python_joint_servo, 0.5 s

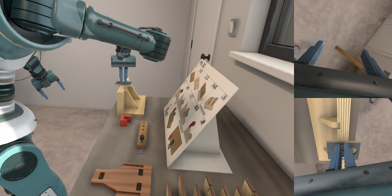R joints 73 22 -81 92 74 -93 17, 463 -58 977, 0 0 -100, -78 62 0, 8. L joints -8 76 -45 135 7 -61 145, 299 316 861, 49 9 -87, 83 -36 43, 88. Torso joints 485. Base. Camera -146 -682 1240, 73 57 -37, 63 -78 5
right.servo_j([1.276, 0.390, -1.419, 1.605, 1.298, -1.620, 0.288])
right.gripper.move(0.008)
left.servo_j([-0.137, 1.327, -0.782, 2.352, 0.120, -1.071, 2.535])
left.gripper.move(0.088)
torso.move(0.485)
base.move(0.000, 0.000, 0.000)

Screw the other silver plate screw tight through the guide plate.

right.servo_j([1.204, 0.375, -1.328, 1.606, 1.231, -1.690, 1.361])
right.gripper.move(0.000)
left.servo_j([-0.138, 1.326, -0.782, 2.351, 0.118, -1.071, 2.536])
